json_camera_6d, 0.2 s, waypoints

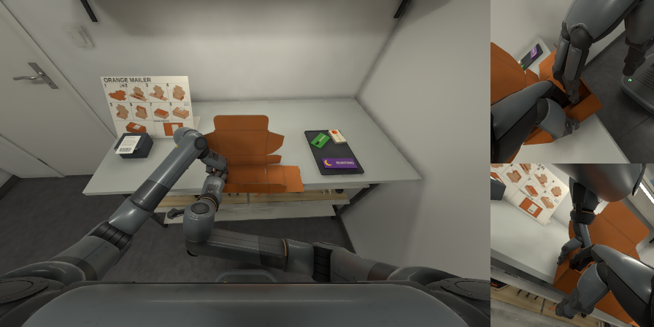R -116 104 624, 1 33 94, 13 -94 33, 80, tips 17 0 123, 29 100 123, 6 93 124, -17 94 121. L -123 55 707, -15 61 78, -99 -10 -11, 4, tips 16 -37 123, 24 -57 124, 6 -57 123, -14 -58 120. Base. Head 0 52. Camera 1444, 0 -62 -79
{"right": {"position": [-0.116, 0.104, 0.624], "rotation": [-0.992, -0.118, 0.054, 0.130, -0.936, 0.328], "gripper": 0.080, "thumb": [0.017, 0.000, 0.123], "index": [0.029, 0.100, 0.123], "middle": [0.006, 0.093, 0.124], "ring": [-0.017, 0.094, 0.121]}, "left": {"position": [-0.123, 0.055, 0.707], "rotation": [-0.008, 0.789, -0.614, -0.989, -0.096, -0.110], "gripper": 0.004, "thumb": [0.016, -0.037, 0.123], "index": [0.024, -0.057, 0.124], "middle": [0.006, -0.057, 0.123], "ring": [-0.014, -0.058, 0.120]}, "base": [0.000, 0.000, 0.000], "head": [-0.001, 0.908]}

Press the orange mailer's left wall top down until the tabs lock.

{"right": {"position": [-0.113, 0.108, 0.631], "rotation": [-0.992, -0.098, 0.081, 0.122, -0.907, 0.403], "gripper": 0.064, "thumb": [0.017, 0.000, 0.124], "index": [0.026, 0.071, 0.125], "middle": [0.006, 0.093, 0.124], "ring": [-0.017, 0.094, 0.121]}, "left": {"position": [-0.122, 0.056, 0.709], "rotation": [-0.009, 0.786, -0.619, -0.990, -0.095, -0.107], "gripper": 0.000, "thumb": [0.021, -0.060, 0.113], "index": [0.024, -0.046, 0.120], "middle": [0.006, -0.047, 0.117], "ring": [-0.014, -0.057, 0.119]}, "base": [0.000, 0.000, 0.001], "head": [-0.002, 0.907]}
